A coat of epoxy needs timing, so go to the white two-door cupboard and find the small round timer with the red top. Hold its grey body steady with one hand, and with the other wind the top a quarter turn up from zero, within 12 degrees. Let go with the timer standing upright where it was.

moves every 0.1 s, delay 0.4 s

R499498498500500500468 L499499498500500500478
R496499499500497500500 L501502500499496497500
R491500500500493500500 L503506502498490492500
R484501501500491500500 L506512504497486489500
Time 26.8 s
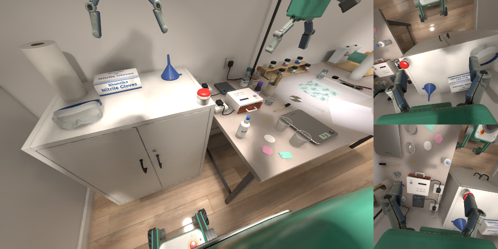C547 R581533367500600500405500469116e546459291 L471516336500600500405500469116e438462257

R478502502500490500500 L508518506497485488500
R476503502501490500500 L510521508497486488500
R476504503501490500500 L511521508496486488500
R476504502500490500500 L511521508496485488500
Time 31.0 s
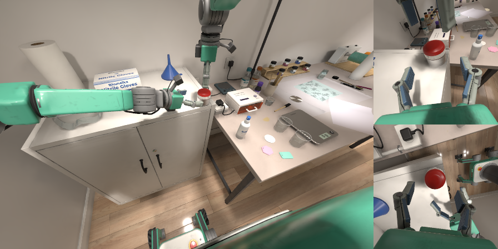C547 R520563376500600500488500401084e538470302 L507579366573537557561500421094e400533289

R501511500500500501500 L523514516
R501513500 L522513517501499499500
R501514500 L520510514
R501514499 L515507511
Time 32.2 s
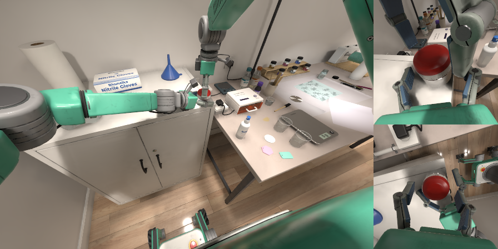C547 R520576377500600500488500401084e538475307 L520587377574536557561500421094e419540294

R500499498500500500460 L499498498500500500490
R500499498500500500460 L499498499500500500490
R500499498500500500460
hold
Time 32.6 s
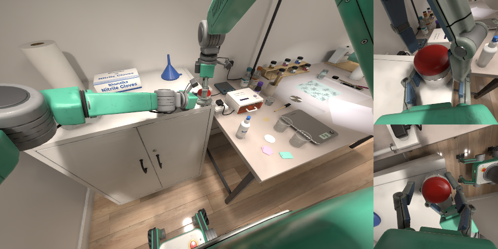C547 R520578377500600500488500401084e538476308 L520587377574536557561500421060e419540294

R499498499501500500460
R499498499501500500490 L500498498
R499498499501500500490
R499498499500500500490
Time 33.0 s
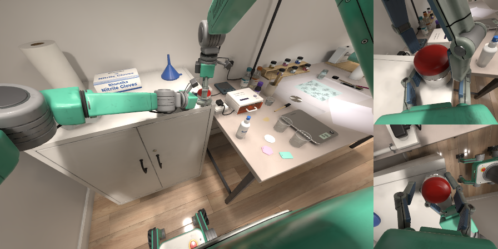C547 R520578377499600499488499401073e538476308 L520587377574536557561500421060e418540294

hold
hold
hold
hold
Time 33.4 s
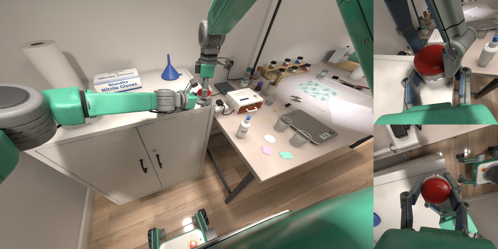C547 R520578377499600500488500401060e538476308 L520587377574536557561500421060e419540294

R499498499501512500500
R499498499501525500500
R499498499500538500500
R499498499500548500500e486507499
R499498499500554499500e493506501
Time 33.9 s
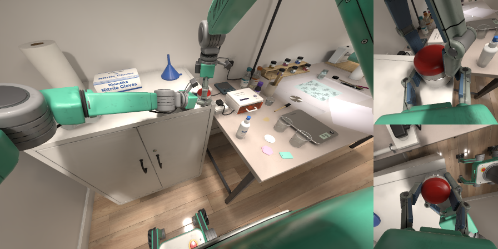C547 R520578377499600499486499401060e538476308 L520587377574536557561500421060e419540294

R499498499500555499500e498504503
R499498499500555500500e498504503
R499498499500553500500e498504503
R499498499500544500500e499505503
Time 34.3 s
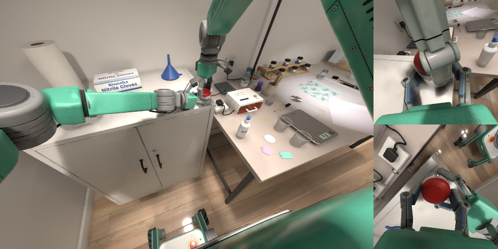C547 R520578377499600500433499426060e533477306 L520587377574536557561499421060e419539294

R500498499500533500500e501504504
R500498500500519500500
hold
hold
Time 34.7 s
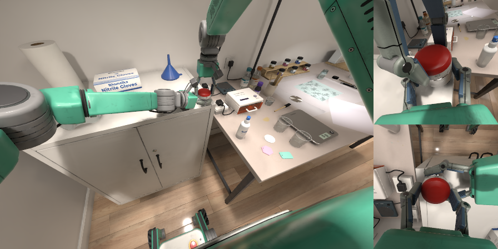C547 R520578377499600500400499493060e532477306 L520587377574536557561500421060e419539294

R499498498500500500500 L499498498500500500500
hold
hold
hold
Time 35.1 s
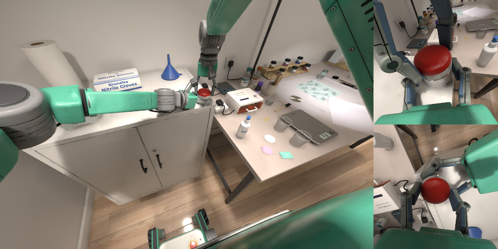C547 R520578377499600500401499515060e533477306 L520587377574537557561499421060e419539294

R500498499500500500524 L499498499500500500532
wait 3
L499498498
hold
hold
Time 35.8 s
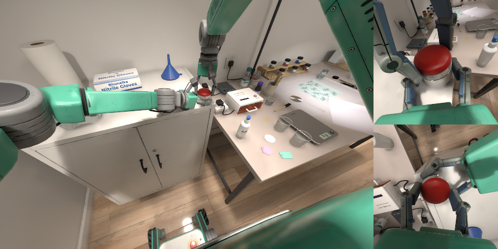C547 R520578377499600499401499515060e533477306 L520587377574537557561499421060e419538294

R499489499501501500500 L494496494501499500500
R499477499 L486493487
R499465498 L476487480
R499458498500500499500 L470481476
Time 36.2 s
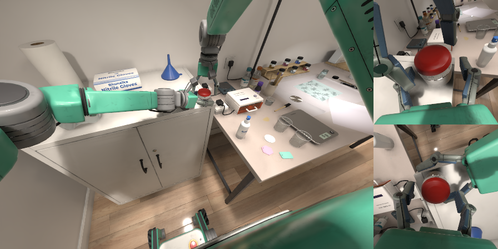C547 R520578377499600499401499515084e533477306 L520587377574537557561499421092e419538294

R499456498e512488494 L469477475
R499459498e514489496 L471475475
R500467499 L477477480
R500476499 L485482486
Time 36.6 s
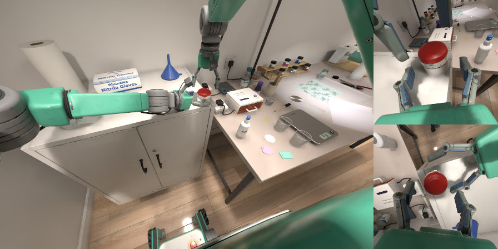C547 R520568377499600500401499516084e533473303 L513583372573536558562500422092e410539293

R500487499 L492489493
hold
hold
hold
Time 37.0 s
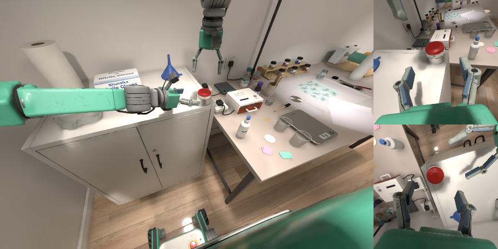C547 R520552377500600500401500516084e538468299 L502574363573536558562500422092e395532287

hold
hold
hold
hold
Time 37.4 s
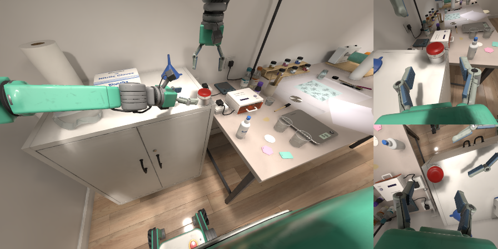C547 R520551377500600500401500516084e538467298 L501572362573536558562500421092e393530286

hold
hold
hold
hold
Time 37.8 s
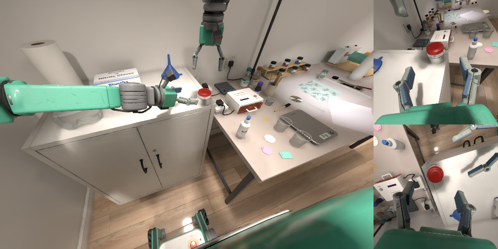C547 R520551377500600500401500516084e538467298 L501572362573536558562500421092e393530286

hold
hold
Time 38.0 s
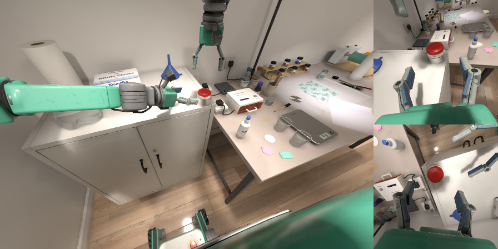C547 R520551377500600500401500516084e538467298 L501572362573536558562500421092e393530286

hold
hold
hold
hold
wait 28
done
